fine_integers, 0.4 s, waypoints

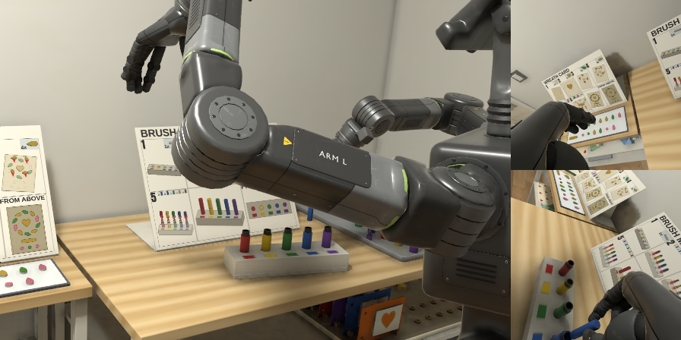R 432 -126 166, 4 2 -100, 87 49 4, 1, tips 15 36 124, 16 57 125, 7 45 63, -10 42 56, -22 42 51. L 499 282 418, 0 0 -100, -100 0 0, 96, tips 15 12 123, 21 -106 124, 4 -106 125, -13 -107 122, -28 -104 102. Base. Camera -176 999 543, 55 -80 -25, -81 -58 8
43235,-12562,16641,15755,26925,527,64,1477,3572,12367,1593,5729,12500,652,4543,6323,-982,4203,5635,-2196,4199,5129,49892,28180,41757,22208,-22209,-30,9600,1505,1199,12309,2111,-10565,12424,396,-10619,12530,-1255,-10691,12154,-2815,-10436,10222,0,0,0

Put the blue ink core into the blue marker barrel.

43280,-12488,15666,15758,26925,518,20,1613,4812,11935,1782,4525,12048,648,4539,6305,-998,4134,5650,-2129,4124,5202,49893,28210,41750,22214,-22214,-22,9600,1502,1196,12309,2112,-10565,12424,395,-10618,12530,-1257,-10691,12154,-2817,-10436,10223,-20,16,2
